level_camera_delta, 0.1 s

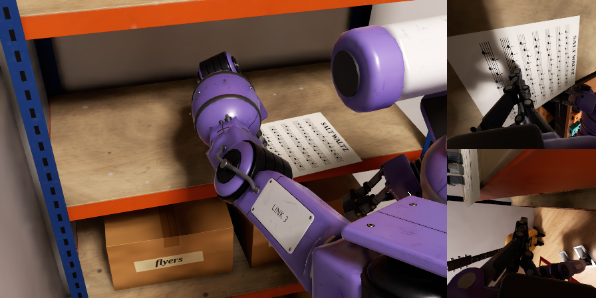R 298 872 881, -80 60 0, 60 80 0, 0. L 98 777 978, 41 90 14, 85 -44 29, 0. Camera 1741, 0 62 78, 100 -1 0

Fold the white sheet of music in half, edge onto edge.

R500501501500500500500 L501504497500502500501
